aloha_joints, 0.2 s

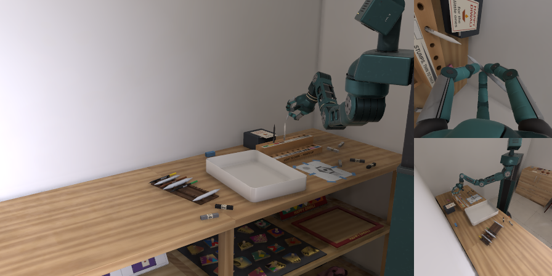R joints 54 62 58 21 -104 -9, 573 -512 204, 79 -39 -47, 28 -46 84, 8, tips 0 -16 152, 10 6 154, -8 5 153. Torso joints 562. Base. Camera -366 1491 747, 55 -78 -30, -81 -58 0
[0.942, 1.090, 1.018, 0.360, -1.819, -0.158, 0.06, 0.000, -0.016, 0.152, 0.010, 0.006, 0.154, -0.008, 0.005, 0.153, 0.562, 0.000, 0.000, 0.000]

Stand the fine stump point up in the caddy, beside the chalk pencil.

[0.956, 1.087, 0.934, 0.266, -1.775, -0.528, 0.00, 0.000, -0.016, 0.152, -0.004, -0.002, 0.146, 0.005, -0.003, 0.145, 0.562, 0.000, 0.000, 0.000]
